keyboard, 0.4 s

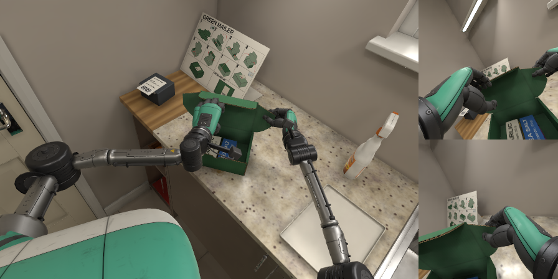R 238 612 645, -59 46 67, 63 -26 73, 0, tips 16 38 124, 22 52 125, 3 51 125, -12 53 121, -28 53 109. L 60 556 567, 27 72 64, -10 69 -72, 37, tips 15 -20 125, 21 -71 126, 4 -74 125, -13 -73 121, -28 -76 109. Base. Camera 1708, 4 76 65, 100 -5 0

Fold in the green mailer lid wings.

L> a31 r6 w6 k7 e2 l14
